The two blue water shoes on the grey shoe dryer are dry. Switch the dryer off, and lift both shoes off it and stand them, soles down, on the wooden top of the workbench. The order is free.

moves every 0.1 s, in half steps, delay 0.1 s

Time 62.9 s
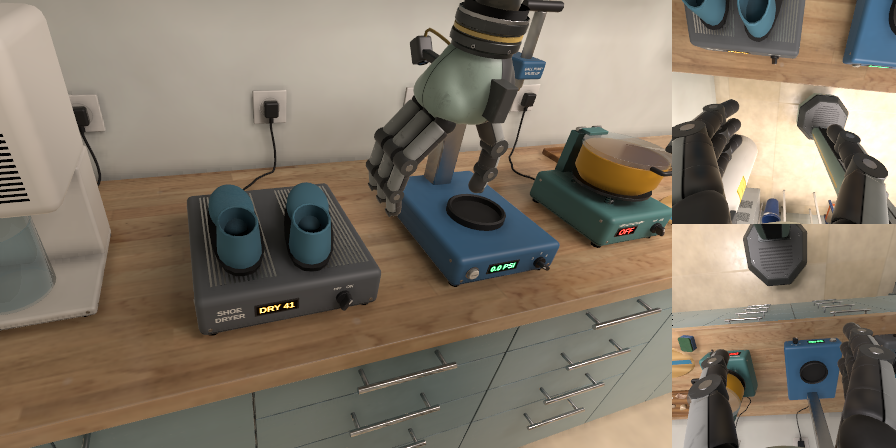C534 R632540369500600500405500468126t500425645i523574647m500574647r477574647e703453390 L531551348494599510594502534101t500560646i523442647m500442647r477442647e543460267

L417496556513498509500t500493502i500507501m500507501r500507501
L417496556513498509500t500502500i500501500m500501500r500501500
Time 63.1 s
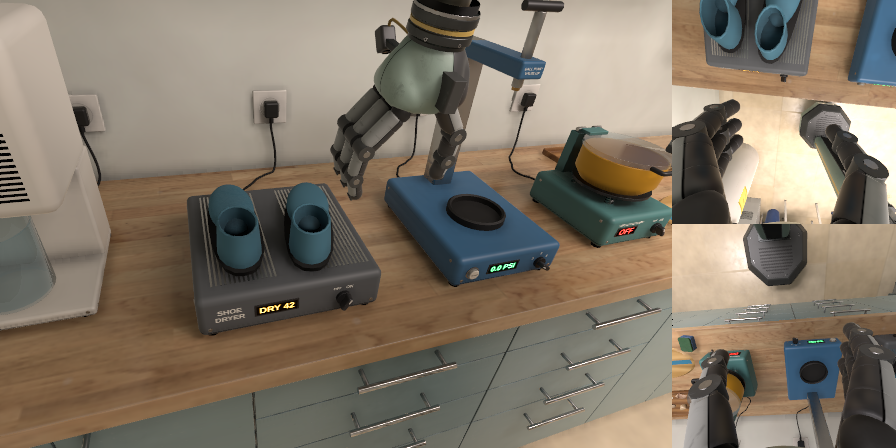C534 R632540369500600500405500468126t500425645i523574647m500574647r477574647e704453390 L521551354491599514594503535099t500560646i523443647m500443647r477443647e541461271

L416496558513498509500t500498499
L416496558513498509500t500493500i500503500m500503500r500503500
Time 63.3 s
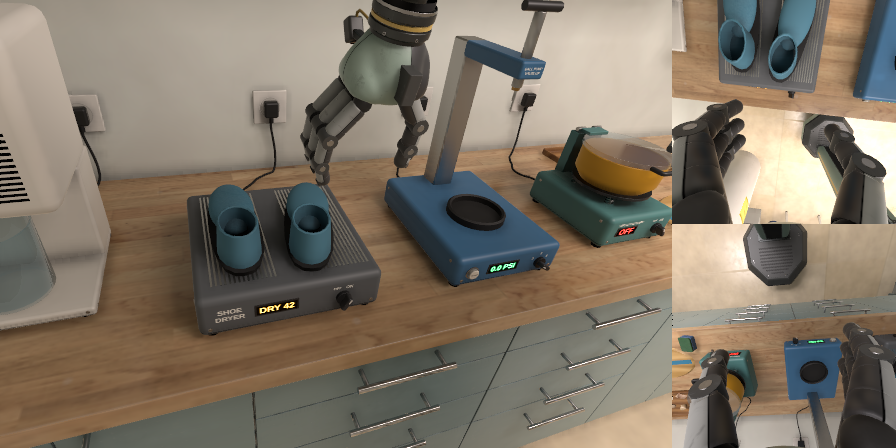C534 R633540369499600500405499468126t500425645i523574647m500574647r477574647e704453390 L512551360488598518593505536095t500558646i523445647m500445647r477445647e539461275

L414496560513498509500t500500499i500499500m500499500r500499500
L414496560513498509500t500497500i500501500m500501500r500501500
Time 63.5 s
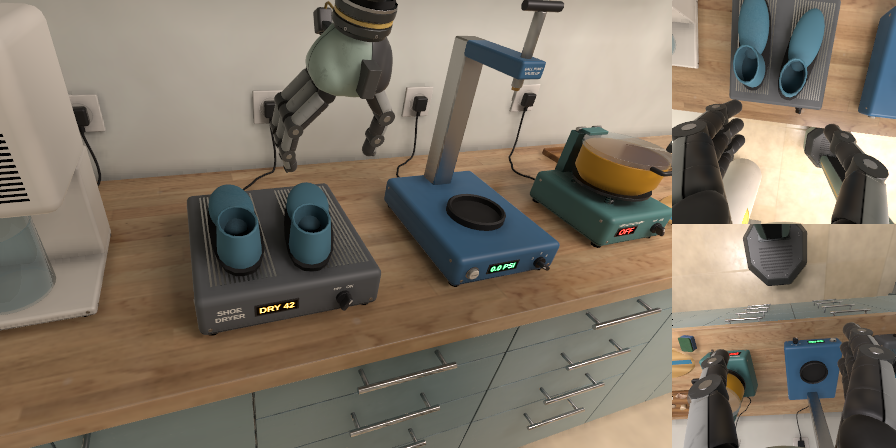C534 R632540369499600500405499468126t500425645i523574647m500574647r477574647e704453390 L502551367485596522593506537092t500556646i523446647m500446647r477446647e538462280

L414496560513498509500t500502499i500498499m500498499r500498499
L417494559513498509500
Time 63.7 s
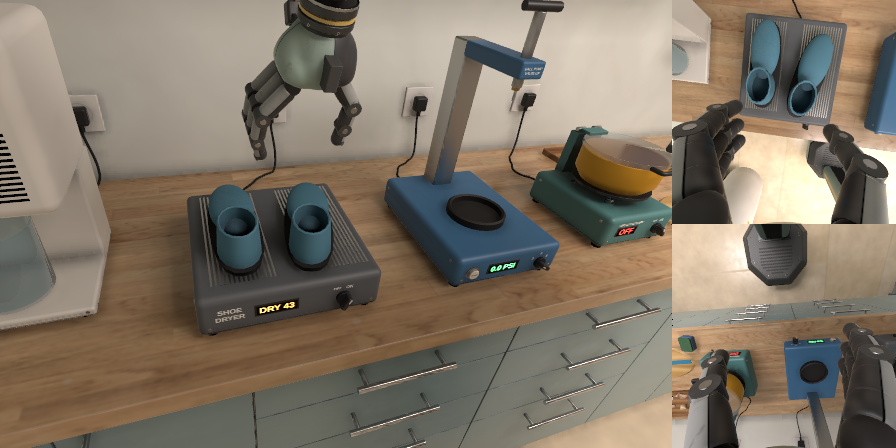C534 R632540369499600500405499468126t500425645i523574647m500574647r477574647e704453390 L492551374483595526592507538092t500556646i523445647m500445647r477445647e536463286

L418494558514498508500
L418496558514498508500i500499500m500499500r500499500
